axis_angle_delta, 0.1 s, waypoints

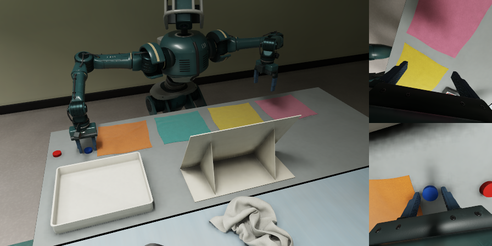R 218 -643 14, 0 0 -100, -25 -97 0, 53. L 398 250 170, -1 0 -100, 100 -1 -1, 110. Base. Camera 1371 -813 807, -73 43 -53, 52 85 -2

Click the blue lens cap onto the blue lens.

right position: 0.0 0.0 0.0; rotation: -0.38 -0.71 0.59 0.8; gripper: 0.9
left position: 0.0 0.0 0.0; rotation: -0.18 -0.07 -0.98 0.5
base: 0.0 0.0 0.0
